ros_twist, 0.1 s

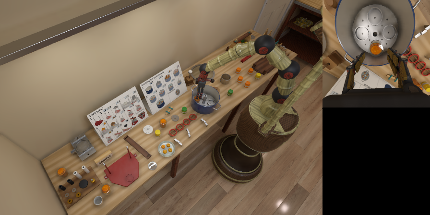R 540 234 140, 1 1 -100, -66 75 0, 76. Base. Camera -10 1190 1435, 42 -40 -82, -69 -73 0

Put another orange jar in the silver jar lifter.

twist: {linear: {x: 0.016, y: 0.171, z: 0.174}, angular: {x: -0.02, y: 0.00, z: 0.35}}
gripper: {position: 0.076}
cmd_vel: {linear: {x: 0.000, y: 0.000}, angular: {z: 0.00}}
